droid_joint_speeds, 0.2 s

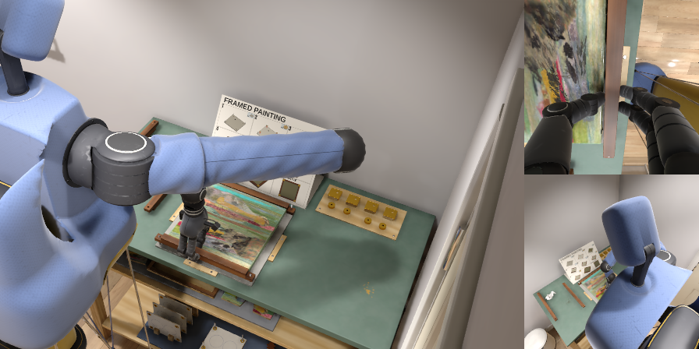R joints 77 44 -123 136 -67 -34 -2, 374 -219 59, -3 -2 -100, -100 1 3, 18, tips 0 -20 176, 15 20 177, -15 20 177. Torso joints 928. Base. Camera -646 -861 1571, 66 28 -70, 43 -90 5

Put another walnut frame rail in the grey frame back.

[0.03, -0.08, 0.00, 0.00, -0.09, 0.03, 0.13, 0.98, 0.000, 0.000, 0.000, 0.000, 0.000, 0.000, 0.000, 0.000, 0.000, 0.000, 0.000, 0.000, 0.00]
